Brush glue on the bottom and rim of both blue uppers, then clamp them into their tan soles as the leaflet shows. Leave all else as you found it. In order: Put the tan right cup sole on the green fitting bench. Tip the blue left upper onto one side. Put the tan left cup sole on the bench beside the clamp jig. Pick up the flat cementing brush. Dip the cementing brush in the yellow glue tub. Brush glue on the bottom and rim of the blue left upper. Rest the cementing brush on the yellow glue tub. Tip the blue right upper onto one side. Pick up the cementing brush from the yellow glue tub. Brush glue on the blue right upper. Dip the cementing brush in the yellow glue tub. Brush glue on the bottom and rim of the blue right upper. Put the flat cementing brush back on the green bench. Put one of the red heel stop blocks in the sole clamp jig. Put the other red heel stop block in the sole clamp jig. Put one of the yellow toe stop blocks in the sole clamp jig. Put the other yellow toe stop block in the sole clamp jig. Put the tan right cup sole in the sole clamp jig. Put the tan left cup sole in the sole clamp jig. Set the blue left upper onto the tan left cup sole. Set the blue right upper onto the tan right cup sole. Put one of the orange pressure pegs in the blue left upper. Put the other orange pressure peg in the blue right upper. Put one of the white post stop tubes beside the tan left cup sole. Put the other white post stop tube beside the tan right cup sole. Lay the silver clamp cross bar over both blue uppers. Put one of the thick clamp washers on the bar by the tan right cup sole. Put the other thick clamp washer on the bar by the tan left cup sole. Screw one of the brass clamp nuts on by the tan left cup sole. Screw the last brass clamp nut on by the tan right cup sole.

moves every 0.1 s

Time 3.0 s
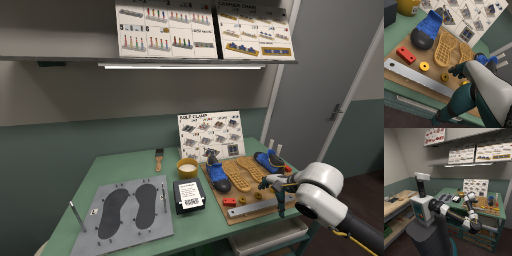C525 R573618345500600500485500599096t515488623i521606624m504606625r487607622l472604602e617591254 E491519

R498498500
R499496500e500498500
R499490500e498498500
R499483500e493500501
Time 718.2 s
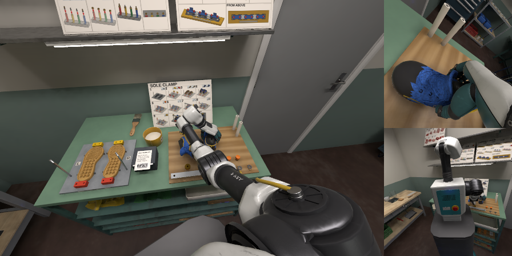C545 R524665393501600500600499500064t515508624i521586625m504587625r488586622l473588609e516613314 E470545

R499500498
Rt500505500r500497500
Rt500506500r500495500
Rt500501500r500500499
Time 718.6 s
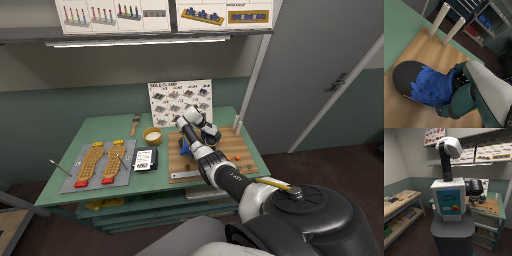C545 R524665392501600500600499500062t515509624i521587625m504587625r488585622l472588609e516613313 E470545

Rt500510500i500494500m500497500r500499500l500499500
Rt501521498i499488500m500494500r500498500
Rt502532495i499482499m500491499r500496500l500498501
Rm500491499l500497501
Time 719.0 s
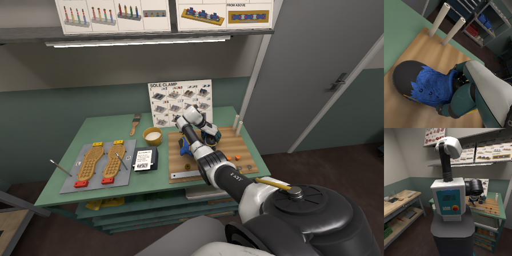C545 R524665393501600500600499501059t515511624i521585625m504586625r487586622l472588609e516613313 E470545

Rt502531494i500482498m500490499r500495499
R500494498l500499500
R500481498
R496466500500497500500
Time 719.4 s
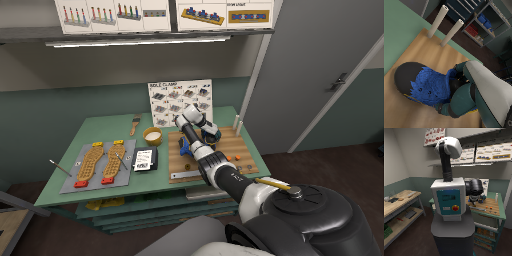C545 R524661392500600500600500501058t517512625i521584625m503586625r487585621l472588609e516614313 E470545

R485454502500488500500t500530494i500484499r501495500l501498500
R474446502500479500500
R465442502500473500500
R463441503500470500500
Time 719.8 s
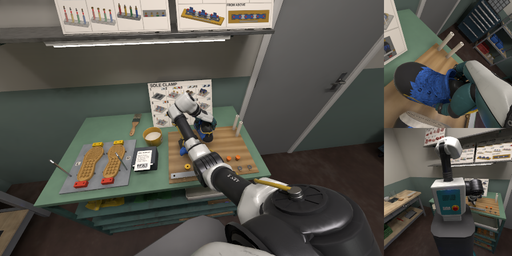C545 R512640393500600499595500532058t517512625i521584626m503585625r488584622l473587609e512614311 E470545

R463444504500470500500
R469452503501474500500
R477463501501480500500t499531493l499498501
R485475500500487500500
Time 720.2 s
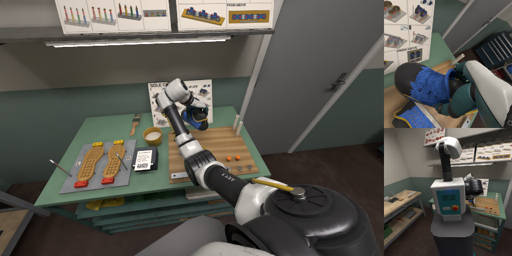C545 R501623395501600500579500562058t516512625i521584626m503585625r488584622l472587609e505610311 E470545

R493486499500494500500
hold
hold
hold
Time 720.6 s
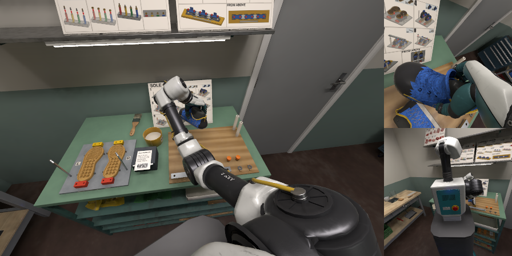C545 R500621395501600500577500564058t516512625i521584626m503585625r488584622l472587610e504610312 E470545

R499497499t498530493m501491498l501499500
hold
B500501500
B501505500
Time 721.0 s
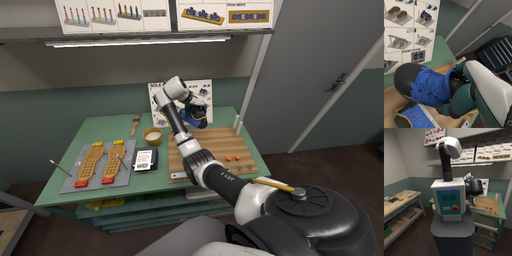C545 R500621395500600500577500564058t515511624i521583626m504585625r488584622l473587609e504609312 E470545

B503512500
B505519499
B507527499
B509534499
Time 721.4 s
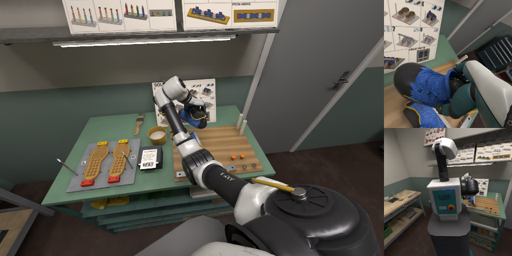C545 R499621395500600500577500564058t515511624i521583626m504585625r488584622l473587609e503609312 E470545

B511540499
B512544498
B513550498
B514555498
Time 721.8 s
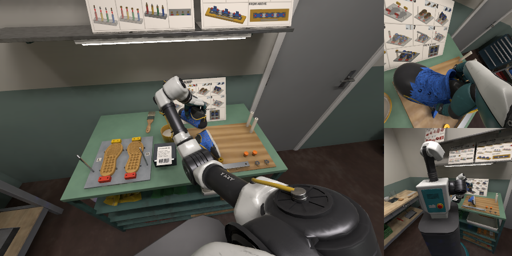C545 R499621395500600500577500564058t515511624i521583626m504585625r488584622l473587609e505609312 E470545

B515559498
B516562498
B517566498
B517567498
